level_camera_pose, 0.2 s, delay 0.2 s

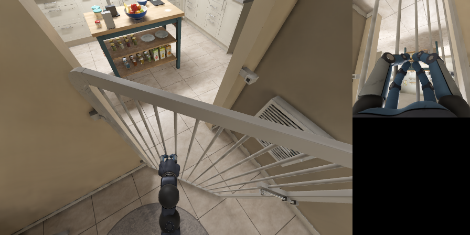R -37 688 168, -5 74 67, -75 -47 47, 12, tips 0 -14 146, 14 0 147, 0 14 146, -13 0 147. Base. Head 0 58. Camera 994, 0 85 53, 100 0 0
R491672292495574567425453547012t500500500i500500500m500500500r500500500 B500500500 E500500

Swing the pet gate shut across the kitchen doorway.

R495672304499573568428452550012i500500501r497499500
